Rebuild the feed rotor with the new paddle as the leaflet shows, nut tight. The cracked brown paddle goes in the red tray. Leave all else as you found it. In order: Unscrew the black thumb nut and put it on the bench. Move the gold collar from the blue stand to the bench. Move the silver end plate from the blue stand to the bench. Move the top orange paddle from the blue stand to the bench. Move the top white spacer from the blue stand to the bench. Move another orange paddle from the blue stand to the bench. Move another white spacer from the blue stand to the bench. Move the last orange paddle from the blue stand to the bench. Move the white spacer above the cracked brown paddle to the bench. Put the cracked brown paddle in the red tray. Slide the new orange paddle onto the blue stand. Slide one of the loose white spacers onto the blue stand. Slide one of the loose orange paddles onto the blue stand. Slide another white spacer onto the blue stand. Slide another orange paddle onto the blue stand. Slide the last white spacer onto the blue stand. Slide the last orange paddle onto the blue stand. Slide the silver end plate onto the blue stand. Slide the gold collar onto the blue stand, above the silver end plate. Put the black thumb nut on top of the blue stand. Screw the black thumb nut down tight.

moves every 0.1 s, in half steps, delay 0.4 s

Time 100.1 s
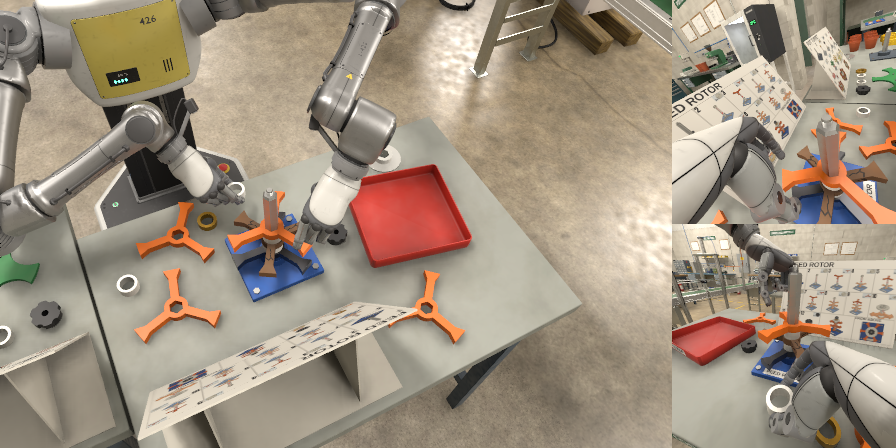C556 R457735427548584526548500412022t514523634i518573635m507548568r489547560e351713387 L496707390470594513534498594038t513486634i516412635m506453580r489456571e527649493

R498500502t502521495 L464536515506514515500e503554481
Rt502521495 L472536516
Rt502521495 L480528513
Rt502521495
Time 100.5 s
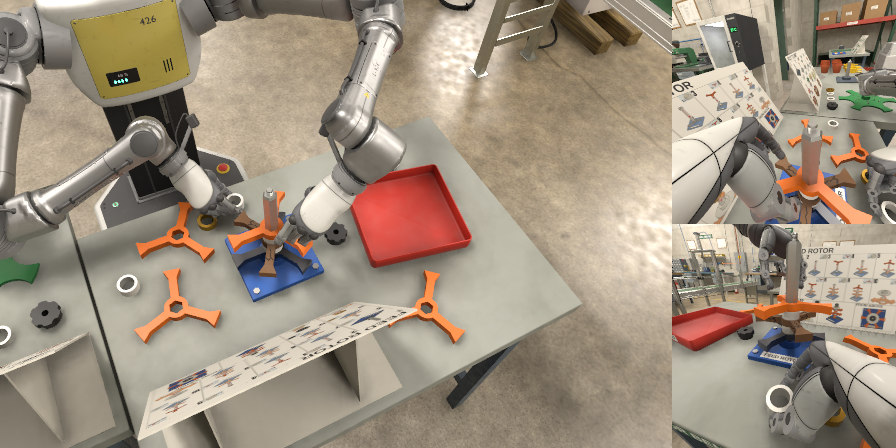C556 R457743427548584526548500412022t514523634i518573635m507548568r489547560e350716388 L488710392457587525548499588038t513486634i516412635m506453580r489456571e527659487

Rt503521495
Rt503521495
Rt503521495
Rt503521495
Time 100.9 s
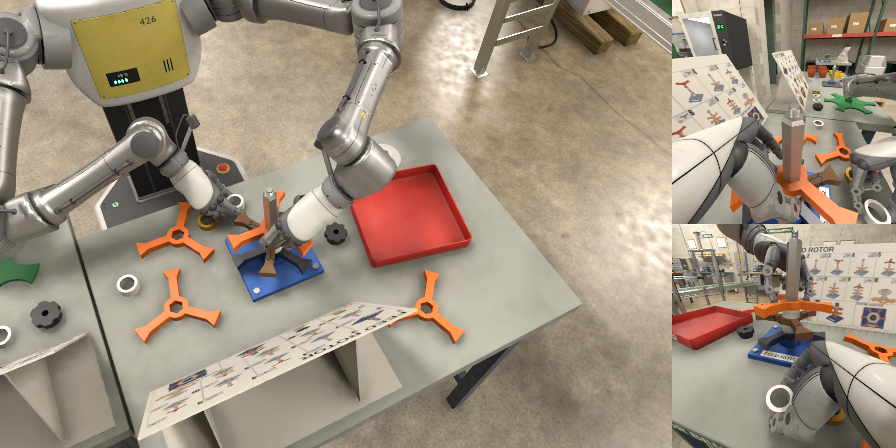C556 R457743427548584526548500412022t514523634i518573635m507548568r489547560e350716388 L482717395454584529553500585038t513486634i516412635m506453580r489456571e528663487

Rt503521495
L496498501
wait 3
Rt502512498i501488497 L498500502i500503500
R498496500t500501500i500499500 Lt500498500i500505500
